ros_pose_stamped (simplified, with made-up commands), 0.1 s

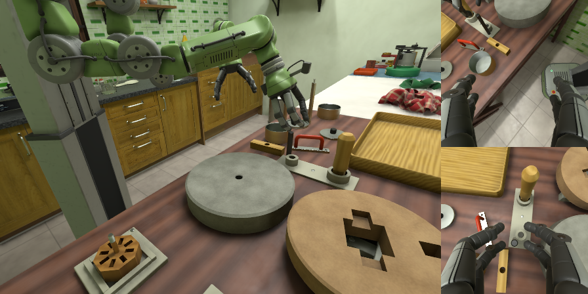R 643 -138 135, 41 -25 -88, -51 -86 0, 32, tips 18 -24 147, 18 24 147, -18 24 147, -18 -24 147. L 478 136 159, 14 -54 -83, -99 -1 -16, 126, tips 18 74 147, 18 -74 147, -18 -74 147, -18 74 147. Base. Camera 463 -733 366, -6 89 -45, 100 4 -5
right_pose: {position: {x: 0.6433, y: -0.1381, z: 0.1351}, orientation: {x: 0.935, y: -0.254, z: 0.239, w: 0.067}}
right_gripper: {position: 0.0322}
right_thumb: {thumb_x: 0.0184, thumb_y: -0.0241, thumb_z: 0.1467}
right_index: {index_x: 0.0184, index_y: 0.0241, index_z: 0.1467}
right_middle: {middle_x: -0.0184, middle_y: 0.0241, middle_z: 0.1467}
right_ring: {ring_x: -0.0184, ring_y: -0.0241, ring_z: 0.1467}
left_pose: {position: {x: 0.4779, y: 0.1361, z: 0.1594}, orientation: {x: 0.665, y: -0.688, z: 0.253, w: 0.142}}
left_gripper: {position: 0.1261}
left_thumb: {thumb_x: 0.0184, thumb_y: 0.0740, thumb_z: 0.1466}
left_index: {index_x: 0.0184, index_y: -0.0741, index_z: 0.1465}
left_middle: {middle_x: -0.0184, middle_y: -0.0741, middle_z: 0.1465}
left_ring: {ring_x: -0.0184, ring_y: 0.0741, ring_z: 0.1465}
base: {forward: 0.0000, left: 0.0000, turn_left: 0.000}

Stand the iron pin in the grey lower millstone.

right_pose: {position: {x: 0.6443, y: -0.1381, z: 0.1275}, orientation: {x: 0.934, y: -0.256, z: 0.239, w: 0.068}}
right_gripper: {position: 0.0325}
right_index: {index_x: 0.0184, index_y: 0.0243, index_z: 0.1471}
right_middle: {middle_x: -0.0184, middle_y: 0.0243, middle_z: 0.1471}
right_ring: {ring_x: -0.0184, ring_y: -0.0243, ring_z: 0.1471}
left_pose: {position: {x: 0.4779, y: 0.1362, z: 0.1593}, orientation: {x: 0.665, y: -0.688, z: 0.253, w: 0.142}}
